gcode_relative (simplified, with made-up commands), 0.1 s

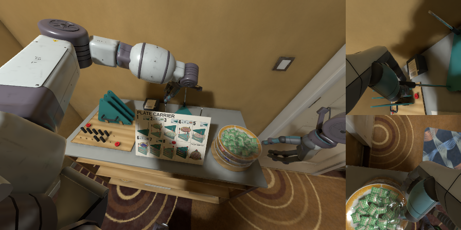R 540 -296 208, 16 69 -71, -15 -69 -71, 48, tips 22 24 153, 30 92 155, 6 93 154. L 650 293 259, -28 43 -86, -82 -57 -2, 3, tips 21 -41 153, 24 -73 155, 9 -56 79. Base. Head 22 46. Camera 119 30 709, 65 26 -72, 37 -93 0

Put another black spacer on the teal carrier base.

T1 G91 G1 X0.0 Y0.0 Z0.0 A0.0 B0.0 C0.0 S48.1
T2 G91 G1 X-0.2 Y0.2 Z-3.8 A0.1 B-0.2 C0.1 S0.0
